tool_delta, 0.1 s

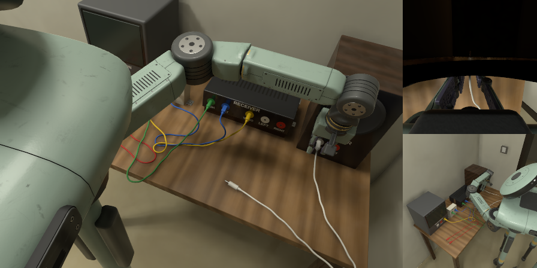R 367 596 495, 10 97 24, 92 0 -40, 24. Base. Camera 1447, 5 75 66, 100 -6 0

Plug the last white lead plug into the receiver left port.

R499500497
